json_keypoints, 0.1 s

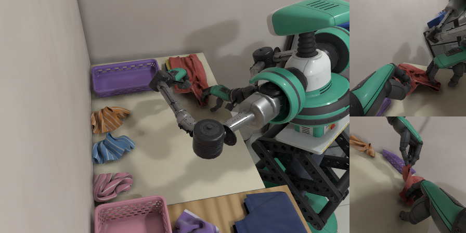R 389 192 787, 42 11 -90, 91 2 42, 42, tips 14 18 125, 21 74 125, 4 74 125, -13 75 121, -27 77 109. L 469 255 873, -1 -39 -92, -39 85 -36, 0, tips 14 -47 121, 21 -56 125, 4 -56 125, -12 -50 122, -28 -53 109. Base. Camera -289 1068 1772, 51 -51 -69, -70 -71 0
{"right": {"points": [338.3, 178.9, 895.4, 360.8, 191.6, 774.2, 416.5, 192.7, 800.3], "thumb": [14.4, 17.6, 124.7], "index": [20.8, 74.1, 125.2], "middle": [4.0, 74.2, 124.9], "ring": [-12.8, 74.6, 121.4], "little": [-27.4, 76.8, 109.2]}, "left": {"points": [470.3, 301.9, 983.2, 465.5, 263.7, 869.1, 473.4, 246.7, 876.2], "thumb": [14.0, -47.2, 120.9], "index": [21.2, -55.8, 125.3], "middle": [4.2, -55.9, 125.4], "ring": [-12.5, -50.5, 121.7], "little": [-27.7, -52.8, 109.3]}, "base": [0.0, 0.0, 0.000]}

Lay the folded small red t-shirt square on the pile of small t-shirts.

{"right": {"points": [340.3, 182.4, 892.9, 362.9, 195.3, 771.7, 419.1, 196.4, 798.2], "thumb": [15.4, 17.6, 124.7], "index": [20.8, 73.4, 125.2], "middle": [4.1, 73.4, 125.0], "ring": [-12.8, 74.7, 121.4], "little": [-27.3, 77.0, 109.2]}, "left": {"points": [472.5, 300.0, 987.8, 466.9, 262.6, 873.4, 474.9, 245.4, 880.5], "thumb": [17.9, -59.8, 115.1], "index": [20.0, -44.1, 120.4], "middle": [4.6, -49.7, 122.7], "ring": [-12.5, -51.1, 121.7], "little": [-27.6, -53.7, 109.3]}}
